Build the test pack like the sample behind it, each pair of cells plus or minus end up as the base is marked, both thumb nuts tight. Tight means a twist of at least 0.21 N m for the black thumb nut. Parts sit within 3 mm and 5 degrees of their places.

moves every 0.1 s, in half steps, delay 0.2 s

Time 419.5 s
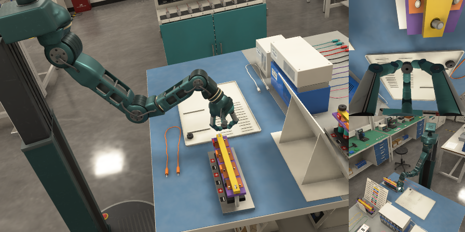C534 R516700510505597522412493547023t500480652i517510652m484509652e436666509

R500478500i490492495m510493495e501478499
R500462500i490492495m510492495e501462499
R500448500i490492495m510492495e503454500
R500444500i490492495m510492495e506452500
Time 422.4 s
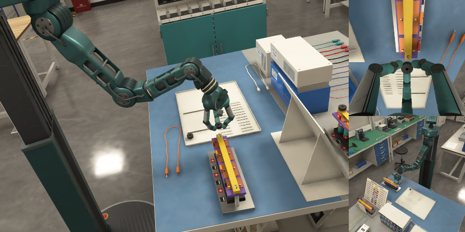C534 R510683488500600502409500542023t500481652i518510652m484509652e431644504

Ri491492495m510492494
Ri491492495m510492494
Ri491492495m510492494
Ri491492495m510492495
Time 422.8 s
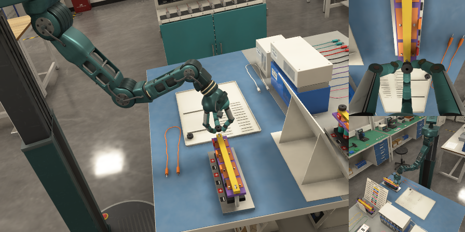C534 R509684487500600500409500542023t500481652i518510652m484509652e430644504

Ri491492495m510492495
Ri491492495m510492495
Ri491492495m510492495
Ri491492495m510492494
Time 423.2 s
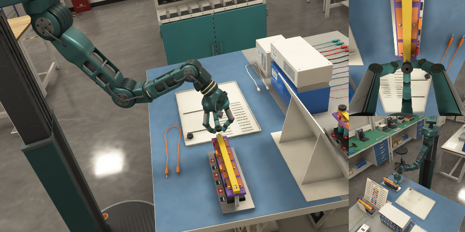C534 R509684487500600500409500542023t500481652i518510652m484509652e430644504

Ri491492495m510492494
R500506500501496501500i491492495m510492494
R500514500501494501500i491492495m510492495
R500516500500494500500i491492495m510492495
R500512500i491492495m510492495
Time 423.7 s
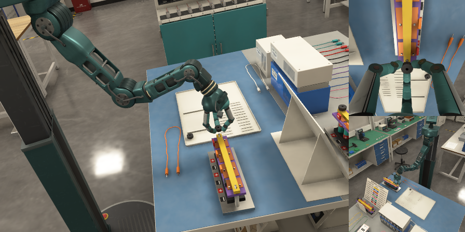C534 R509685487500600500409500541023t500481652i518510652m484509652e430644504

R500510500i491492495m510492495
R500508500i491492495m510492495
R499508501i491492495m510492494
R500508500i491492495m510492494
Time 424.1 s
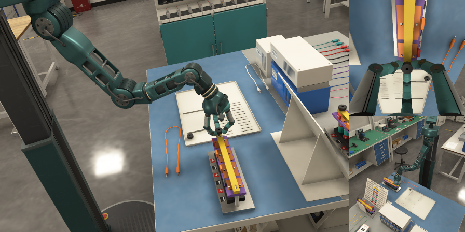C534 R509688487500600500408500539023t500481652i518510652m484509652e429644504

R500506500i491492495m510492494
Ri491492495m510492495
Ri491492495m510492495
Ri491491495m510492495
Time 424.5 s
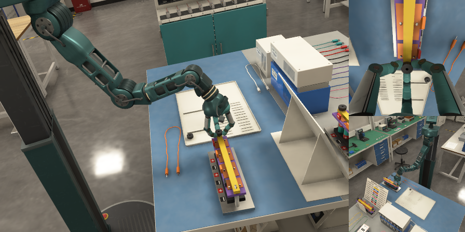C534 R509689487500600500408500539023t500481652i518510652m484509652e429645504

R500500500500502500500i491492495m510492495
R500502500500520500500i491492495m510492495
R500502500500542500500i491492495m510492494
R500502500500568500500i491492495m510492494
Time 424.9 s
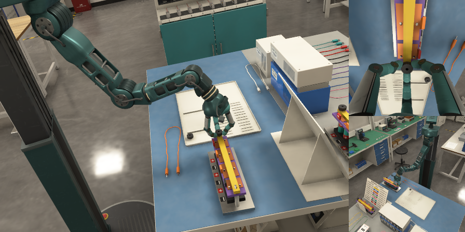C534 R509689487500600500409500541023t500481652i518510652m484509652e429645505

R499500499500588500500t500510495i489490494m512491493
R501500499500598500500t500512495i488490493m513490492
R500500500500600500500t500513494i486489492m515489491
R500498500500600500500i486489492m515489491
